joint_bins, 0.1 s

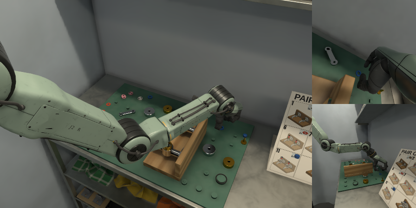R joints 17 31 63 12 -58 -21, 760 -152 42, 0 0 -100, 100 1 0, 14, tips 22 33 129, 23 79 131, 8 52 90, -14 48 80. Torso joints 755. Base. Camera 7 -443 841, 56 49 -66, 64 -77 -3

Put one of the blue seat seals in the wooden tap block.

127 128 125 127 132 130 31 128 128 128 128 128 128 128 128 128 128 128 128 128 128 128 128
